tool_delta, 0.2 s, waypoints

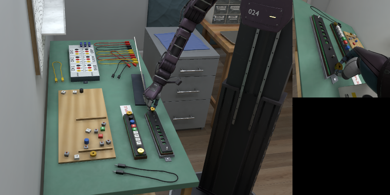R 89 846 1222, 0 100 0, -64 0 -77, 9, tips 13 24 104, 13 55 105, 6 37 53, -8 35 48, -18 35 43. Base. Camera 896, 4 54 84, 100 -7 0

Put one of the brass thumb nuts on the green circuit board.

R501500500500500500491t501514496i502487496m500500500r500498501l500500501 B500500500
